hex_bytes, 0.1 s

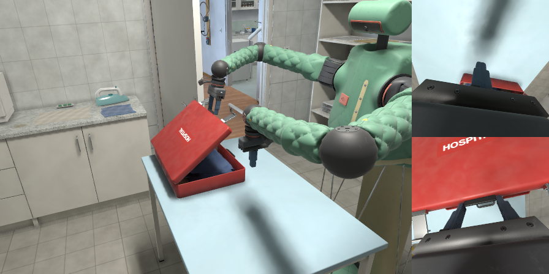R 15 498 1444, -20 98 -8, -36 0 93, 70. L 166 605 1065, 0 100 0, -93 0 -36, 0. Base. Camera 808, -2 41 91, 100 4 0

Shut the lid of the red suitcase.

78480086F7FF8197FF74E800800800800800800FF2800800800
